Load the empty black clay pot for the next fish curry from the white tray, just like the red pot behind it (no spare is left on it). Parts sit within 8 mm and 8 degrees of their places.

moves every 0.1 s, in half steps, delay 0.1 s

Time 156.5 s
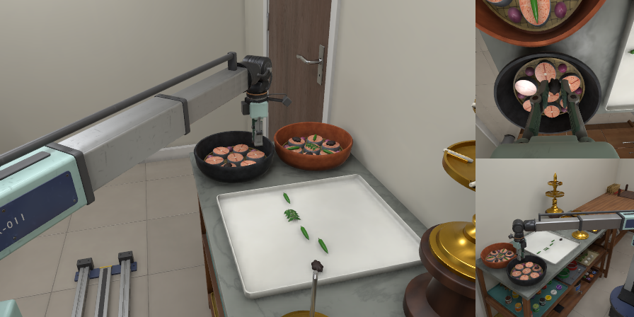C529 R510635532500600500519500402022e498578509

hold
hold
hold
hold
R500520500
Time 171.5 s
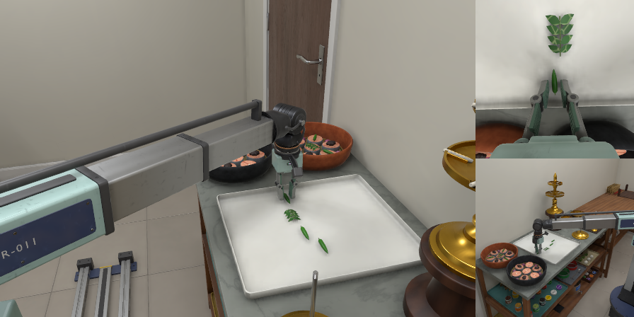C529 R529654482501600500402501479021e512595463

hold
R500500500500500500488
hold
hold
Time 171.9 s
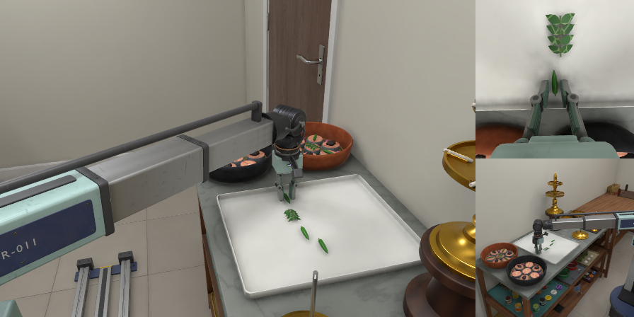C529 R529655482501600500402501479014e512596463

hold
hold
hold
R500484500
R499464503
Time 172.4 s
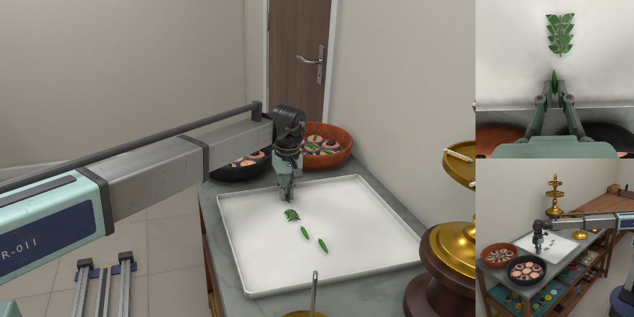C529 R529655482501600500402501479010e512596463

R492438511500498500500
R482422526500494500500
R465418549498484501500
R452424571498474501500
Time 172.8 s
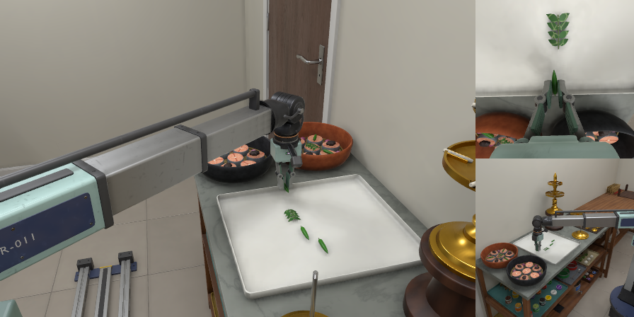C529 R526643485501600500403501476010e510585466

R441440589498466501500
R433456600500462500500
R429476604500460500500
R428490607501458502500
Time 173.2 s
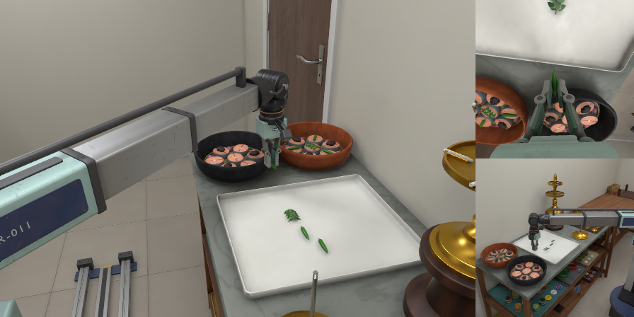C529 R517635498501600499409500459010e504579477

R431500603501458502500
R437504593501460502500
R449506575500468500500
R461506555500476500500
